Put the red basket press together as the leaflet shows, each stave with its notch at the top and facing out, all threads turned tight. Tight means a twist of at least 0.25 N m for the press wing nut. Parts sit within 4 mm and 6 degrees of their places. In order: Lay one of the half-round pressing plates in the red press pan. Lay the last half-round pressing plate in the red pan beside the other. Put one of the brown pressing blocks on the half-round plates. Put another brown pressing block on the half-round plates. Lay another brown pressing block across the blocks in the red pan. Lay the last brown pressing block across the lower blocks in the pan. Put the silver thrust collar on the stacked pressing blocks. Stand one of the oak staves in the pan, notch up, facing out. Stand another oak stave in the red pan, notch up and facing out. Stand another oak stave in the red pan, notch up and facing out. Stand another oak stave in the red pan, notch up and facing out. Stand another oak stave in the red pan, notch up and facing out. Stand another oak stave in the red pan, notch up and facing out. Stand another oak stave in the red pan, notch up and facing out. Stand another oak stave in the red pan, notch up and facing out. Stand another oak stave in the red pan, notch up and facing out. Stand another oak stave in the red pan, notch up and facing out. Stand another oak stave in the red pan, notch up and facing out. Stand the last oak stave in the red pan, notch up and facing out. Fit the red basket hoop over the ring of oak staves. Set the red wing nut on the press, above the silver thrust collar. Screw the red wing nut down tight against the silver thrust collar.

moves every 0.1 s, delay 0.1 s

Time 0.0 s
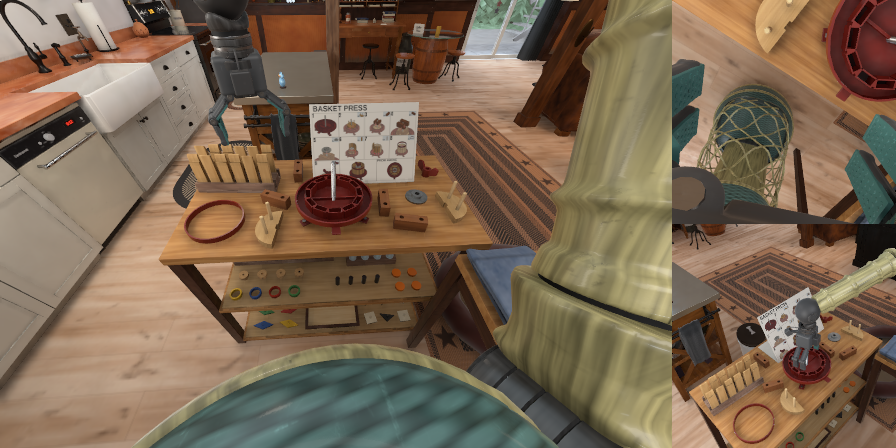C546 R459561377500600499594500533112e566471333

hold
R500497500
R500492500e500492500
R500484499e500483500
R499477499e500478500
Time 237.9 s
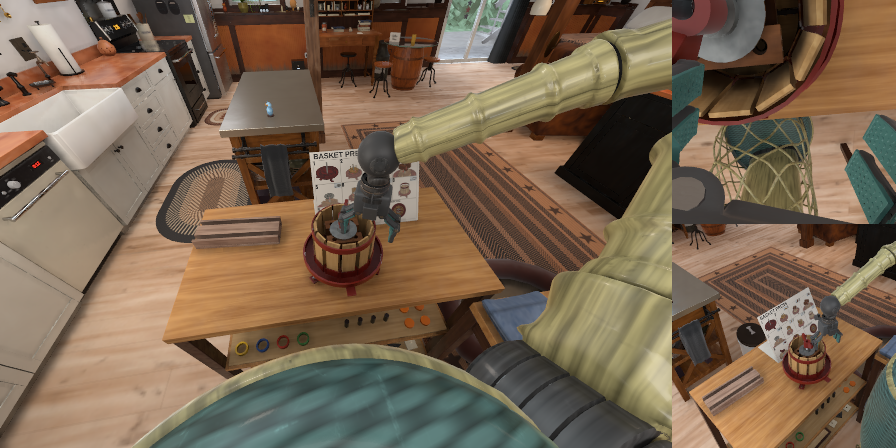C546 R520620361499600500598501480112e625508340

R478500527500492500500e478499518
R486500539500492501500e486506516
R495500547500492501500e494510512
R504500549500493501500e501512509
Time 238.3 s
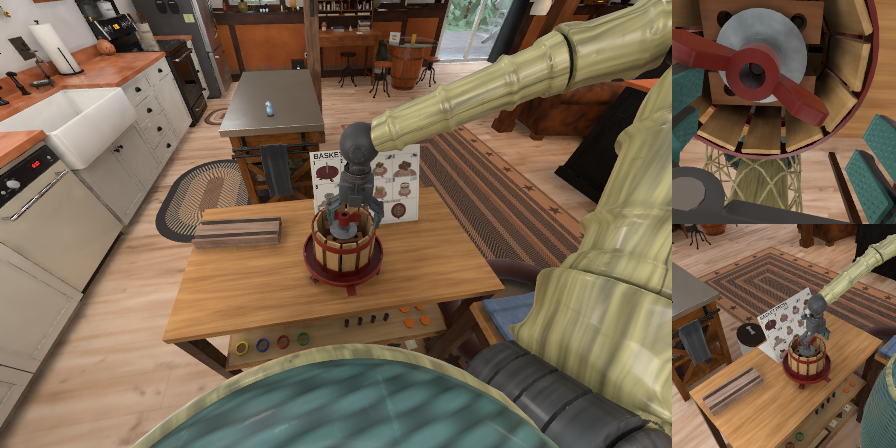C546 R514620379499600499600501494112e618509347

R512500546500493500500e507514505
R519500535501492500500e513513500
R524500523501492500500e520513494
R527500507501493500500e525512488
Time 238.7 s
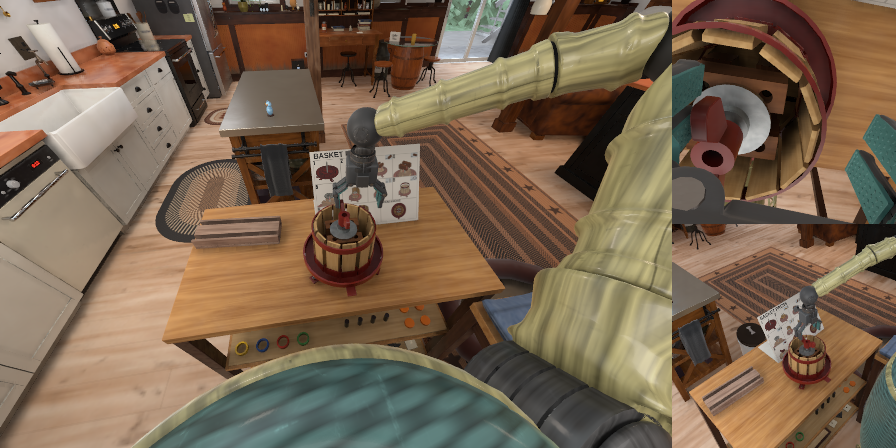C546 R523621392499600499600501506112e623516347

R527500493501493500500e528512484
R523500478501492499500e529511482
R518500467501492499500
R510501461500492500500
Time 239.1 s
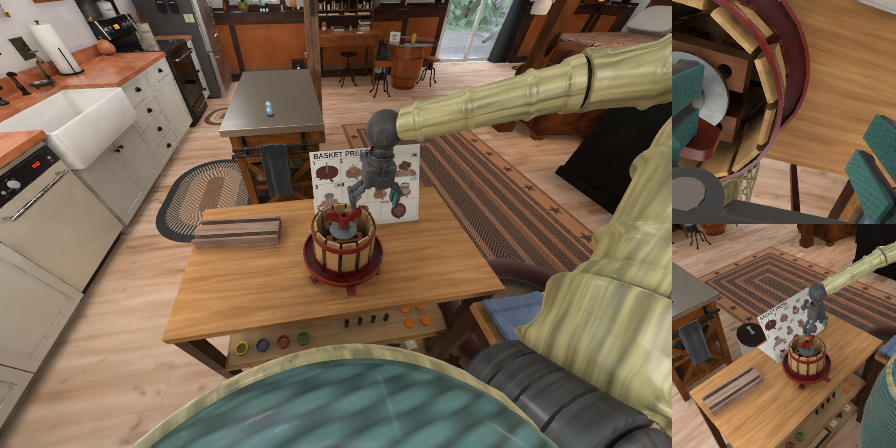C546 R531621384499600500599501516112e635521339

R501500460500492500500
R491500465500492499500e500498498
R482500474499492499500
R475501488499492499500
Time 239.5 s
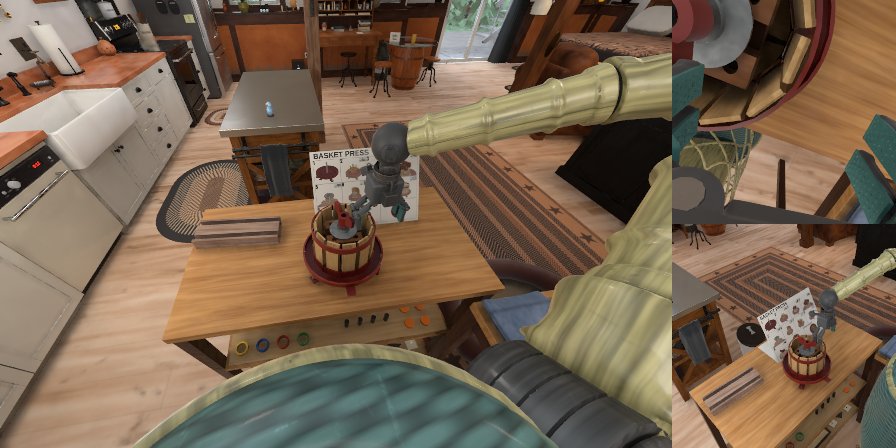C546 R528621369499600500596501528112e636520338

R469501502499492500500
R469500514500492500500e469490522
R474500521500493500500
R481500522500495501500
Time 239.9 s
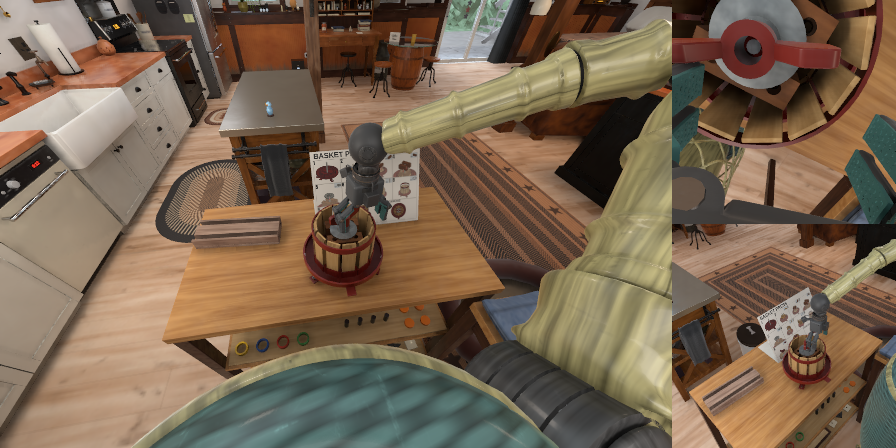C546 R517622374500600500592500539112e623514347

R487500520500497501500
R493499513500498501500
R497499505
hold
